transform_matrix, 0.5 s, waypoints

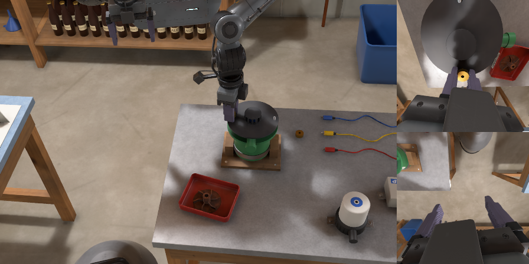R 299 -112 1158, 0 0 -100, 0 -100 0, 94. L 448 141 970, 0 0 -100, 91 -41 0, 25. Base. Camera 1409 34 1973, -67 1 -74, 8 100 -6
right matrix: 1.000 -0.003 0.002 0.299 -0.003 -1.000 0.001 -0.112 0.002 -0.001 -1.000 1.158; gripper: 0.094
left matrix: 0.411 0.912 -0.003 0.448 0.912 -0.411 0.002 0.141 0.001 -0.003 -1.000 0.970; gripper: 0.025
base: 0.000 0.000 0.000

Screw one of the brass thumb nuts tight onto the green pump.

left matrix: 0.800 0.600 -0.002 0.448 0.600 -0.800 0.003 0.142 0.000 -0.003 -1.000 0.970; gripper: 0.040
